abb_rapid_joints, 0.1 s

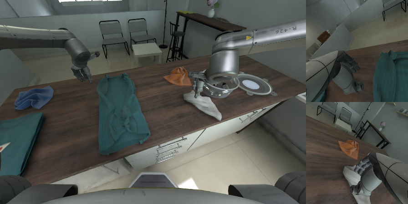R joints 110 73 -105 126 -114 68 -84, 534 -228 1003, 1 0 -100, 97 -25 1, 45, tips 14 20 134, 25 81 135, 6 81 135, -11 82 131. L joints 99 70 -107 84 -107 73 -83, 682 425 971, -1 0 -100, -52 -85 1, 40, tips 14 -23 134, 25 -79 135, 6 -78 135, -11 -79 131. Torso joints 681. Base. Head 0 49. Camera 134 1 1377, 66 0 -75, 0 -100 0
T_ROB_R: MoveAbsJ [110.3,73.4,-105.4,125.9,-113.6,67.5,-84.0], vmax, fine, tool0;
T_ROB_R: g_MoveTo 44.6;
T_ROB_R: Set_thumb [13.6,20.3,134.3];
T_ROB_R: Set_index [24.8,81.2,135.3];
T_ROB_R: Set_middle [6.4,81.0,135.1];
T_ROB_R: Set_ring [-11.3,81.9,130.9];
T_ROB_L: MoveAbsJ [98.8,70.0,-107.1,84.4,-106.7,73.5,-83.0], vmax, fine, tool0;
T_ROB_L: g_MoveTo 39.6;
T_ROB_L: Set_thumb [14.0,-22.7,134.0];
T_ROB_L: Set_index [24.8,-78.5,135.4];
T_ROB_L: Set_middle [6.3,-78.4,135.2];
T_ROB_L: Set_ring [-11.2,-79.2,131.0];
Set_torso [681.1];
Set_base [0.0,0.0,0.0];
Set_head [0.0,48.7];

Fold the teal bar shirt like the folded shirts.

T_ROB_R: g_MoveTo 44.8;
T_ROB_R: Set_thumb [13.7,20.1,134.3];
T_ROB_L: MoveAbsJ [96.2,66.0,-106.3,73.5,-105.0,73.0,-85.3], vmax, fine, tool0;
T_ROB_L: g_MoveTo 39.7;
T_ROB_L: Set_thumb [13.8,-22.6,134.0];
T_ROB_L: Set_index [24.8,-79.0,135.4];
Set_head [0.1,48.6];
